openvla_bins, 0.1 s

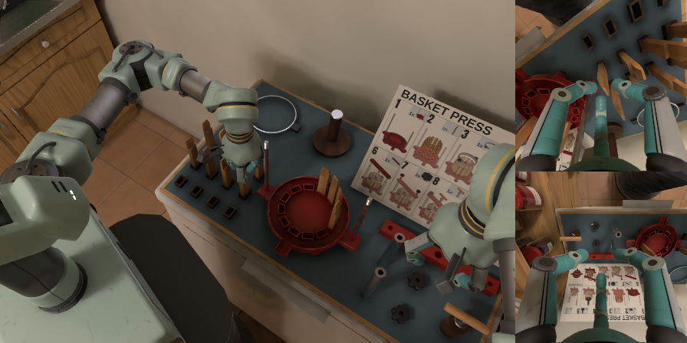R 285 138 643, 3 52 85, -43 -76 48, 44, tips 0 -30 146, 26 15 146, -26 15 147. L -34 -2 1001, 2 53 85, -83 -46 31, 23, tips 0 27 146, 13 -8 147, -13 -8 147. Base. Camera 990, -3 -52 -85

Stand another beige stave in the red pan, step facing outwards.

128 128 128 128 128 128 79 128 128 128 128 128 128 128 128 128 128 129 129 128 128 128 41 128 128 128 128 128 128 128 128 128 128 128 128
